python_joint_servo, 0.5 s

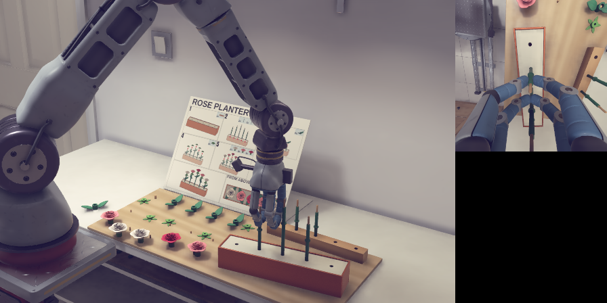R joints 36 36 113 -1 31 -45, 644 -295 144, -1 0 -100, 99 17 -1, 3, tips 18 -10 146, 18 9 147, -18 5 146, -18 -7 146. Torso joints 499. Base. Camera -416 -927 802, 76 53 -37, 57 -82 0
arm.servo_j([0.621, 0.630, 1.978, -0.009, 0.542, -0.780])
arm.gripper.move(0.003)
arm.move_thumb(0.018, -0.010, 0.146)
arm.move_index(0.018, 0.009, 0.147)
arm.move_middle(-0.018, 0.005, 0.146)
arm.move_ring(-0.018, -0.007, 0.146)
torso.move(0.499)
base.move(0.000, 0.000, 0.000)

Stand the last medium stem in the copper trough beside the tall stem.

arm.servo_j([0.621, 0.631, 1.979, -0.011, 0.539, -0.777])
arm.gripper.move(0.014)
arm.move_thumb(0.018, -0.016, 0.146)
arm.move_index(0.018, 0.016, 0.147)
arm.move_middle(-0.018, 0.012, 0.146)
arm.move_ring(-0.018, -0.014, 0.146)
